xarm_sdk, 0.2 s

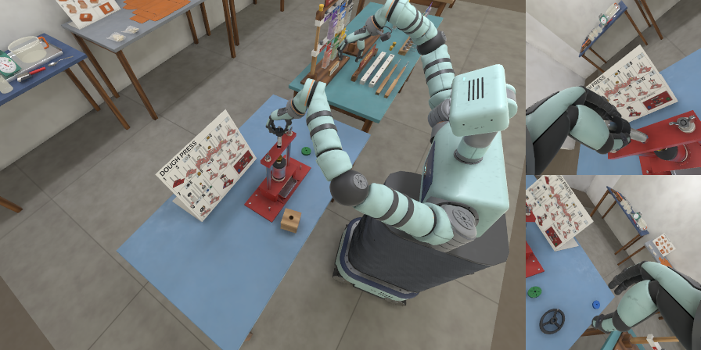R 499 -310 461, 0 0 -100, 100 5 0, 46, tips 12 10 105, 18 68 105, 3 69 105. L 642 63 377, 0 0 -100, -98 -18 0, 23, tips 13 -21 104, 17 -55 105, 3 -57 105. Base. Camera 425 638 1019, 25 -49 -83, -92 -39 -5
right.set_servo_cartesian([499.2, -309.5, 461.5, -179.9, -0.2, 92.9])
right.set_gripper_position(483)
right.move_thumb(12.2, 10.1, 104.8)
right.move_index(18.0, 68.5, 105.4)
right.move_middle(3.1, 68.6, 105.1)
left.set_servo_cartesian([641.9, 63.0, 376.7, 179.8, 0.2, -79.9])
left.set_gripper_position(238)
left.move_thumb(12.9, -20.8, 104.0)
left.move_index(17.5, -55.4, 105.1)
left.move_middle(3.2, -56.6, 104.9)
base.move(0.0, 0.0, 0.0)

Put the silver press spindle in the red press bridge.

right.set_servo_cartesian([499.2, -309.3, 461.5, -179.9, -0.1, 93.0])
right.set_gripper_position(485)
right.move_thumb(12.2, 10.3, 104.8)
right.move_index(17.9, 68.3, 105.3)
right.move_middle(3.2, 68.1, 105.8)
left.set_servo_cartesian([641.6, 64.0, 376.6, 179.8, 0.2, -79.9])
left.set_gripper_position(81)
left.move_thumb(15.0, -40.0, 98.2)
left.move_index(16.9, -42.3, 101.0)
left.move_middle(3.6, -49.8, 102.7)
base.move(-0.1, 0.0, 0.0)
